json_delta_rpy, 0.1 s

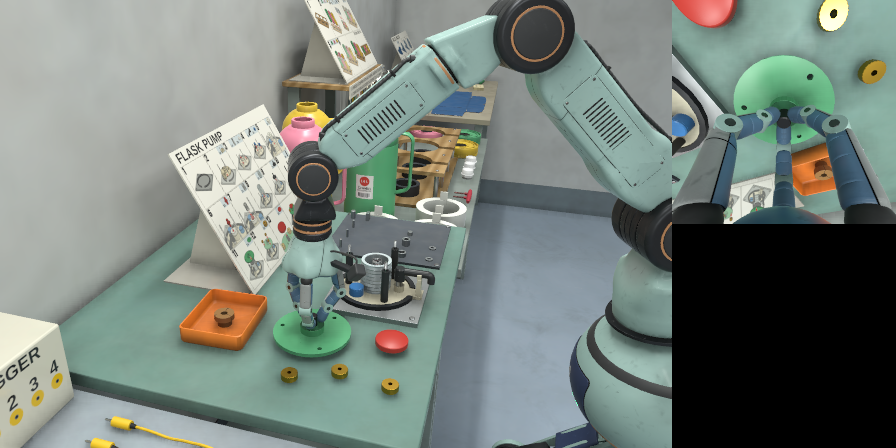R 481 164 44, 1 0 -100, 81 58 0, 10, tips 0 -14 146, 12 7 147, -11 6 146. Base. Camera 222 915 568, 26 -87 -41, -96 -29 1

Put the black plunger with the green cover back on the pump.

{"arm": {"position": {"x": 0.0, "y": 0.0, "z": 11.0}, "grip": 0.00}}
